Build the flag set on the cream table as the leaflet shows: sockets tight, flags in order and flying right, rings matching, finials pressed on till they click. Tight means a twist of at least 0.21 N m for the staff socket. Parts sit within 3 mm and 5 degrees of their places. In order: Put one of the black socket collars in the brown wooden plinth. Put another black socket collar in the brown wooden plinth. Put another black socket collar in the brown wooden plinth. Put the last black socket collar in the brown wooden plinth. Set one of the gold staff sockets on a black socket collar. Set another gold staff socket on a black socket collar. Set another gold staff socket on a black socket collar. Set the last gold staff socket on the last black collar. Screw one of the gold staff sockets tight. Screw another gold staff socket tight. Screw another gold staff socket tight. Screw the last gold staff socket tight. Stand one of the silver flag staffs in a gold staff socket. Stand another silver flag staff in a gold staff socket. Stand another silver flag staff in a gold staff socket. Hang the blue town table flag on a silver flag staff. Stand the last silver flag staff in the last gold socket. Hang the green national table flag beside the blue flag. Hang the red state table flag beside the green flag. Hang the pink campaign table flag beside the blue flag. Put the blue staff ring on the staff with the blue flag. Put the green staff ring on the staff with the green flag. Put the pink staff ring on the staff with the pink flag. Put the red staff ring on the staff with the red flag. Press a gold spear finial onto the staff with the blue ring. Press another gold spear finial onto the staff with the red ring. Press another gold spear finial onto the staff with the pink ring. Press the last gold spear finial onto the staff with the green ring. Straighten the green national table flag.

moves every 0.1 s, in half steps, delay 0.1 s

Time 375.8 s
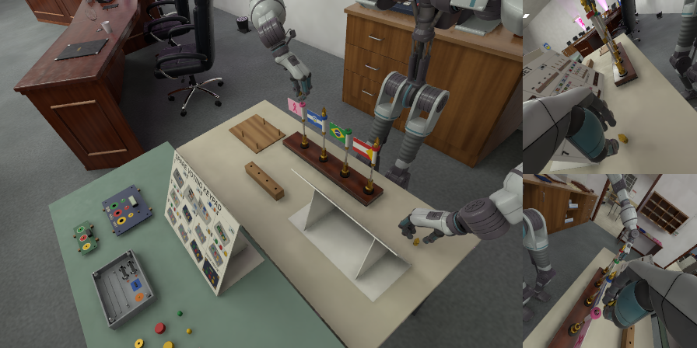C547 R517674515500600501560501420002t522549652i533571654m509571654e497602644 L602738383500600500578500438026t522465653i534419655m509418654e708621390

R509516517 L507540513499500501500
R504514504 L504546504
R501512496 L500540497
R498512493 L499530499i500502500m500501500
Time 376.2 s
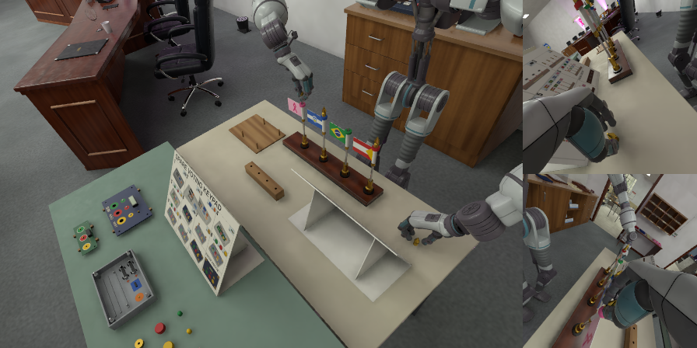C547 R519678518500600499560500420002t522549652i533571654m509571654e499603647 L603747385500600500578500438026t522465653i534419655m509418654e707624391

R500510497 Lt500496500i500505500m500504500
R500508503 L501504501i500505500
R501504504 Li500505500m500504500
L501500501t500497500i500505500m500504500
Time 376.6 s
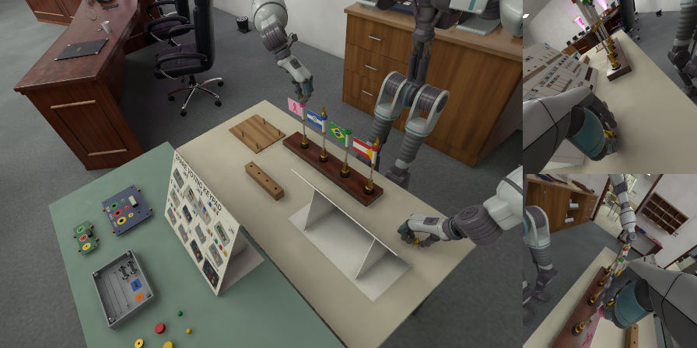C547 R519679518500600500560500420002t522549652i533571654m509571654e498604647 L603750385500600500578500438018t522462653i534424655m509422654e706627391

Li500505500m500504500
Lt500497501i500506500m500504501
Lt499497501i500506500m500504501
Lt499496500i500506500m500505500
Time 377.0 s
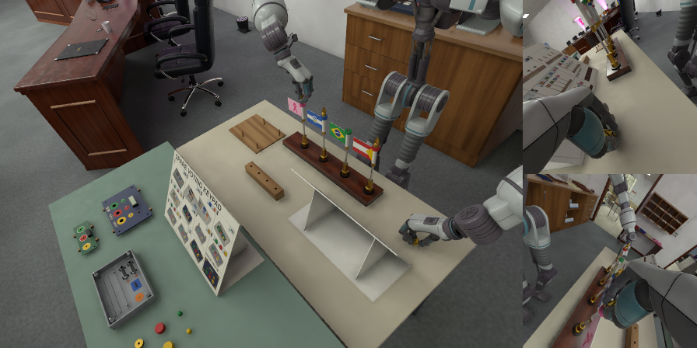C547 R519680518500600500560500420002t522549652i533571654m509571654e498604647 L603750385500600500578500438010t522459653i534431655m509427655e706627391

R500500500 Lt500494500m500506500
Lt500495499i499502499m500502499
Lt501489496i498504498m500505497
Lt502483494i498506497m500508495
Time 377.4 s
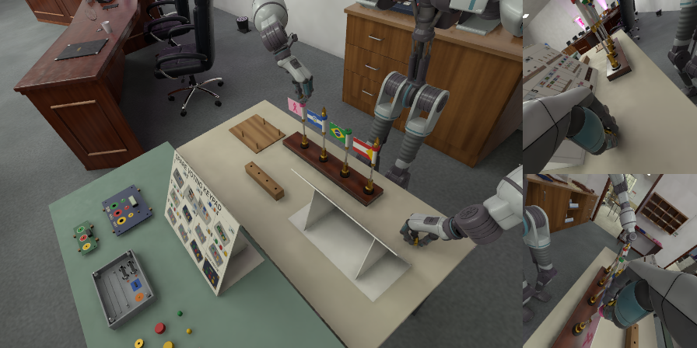C547 R519680518500600500560500420002t522549652i533571654m509571654e498604647 L603749385500600500578500438004t521457654i534435655m509429656e706626391

Lt501488496i499505498m500506497
hold
Lm499506497
hold
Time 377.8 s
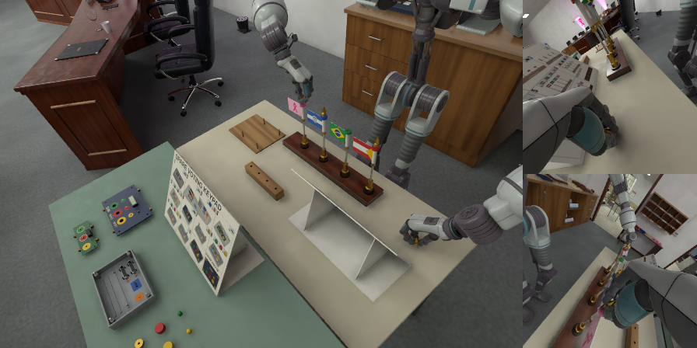C547 R519680518500600500560500420002t522549652i533571654m509571654e498604647 L603750385500600500578500438002t522455653i534436654m509429655e706626391

hold
hold
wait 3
R500504500t501517494i498491497m499491496
R500510500t501519493i498490497
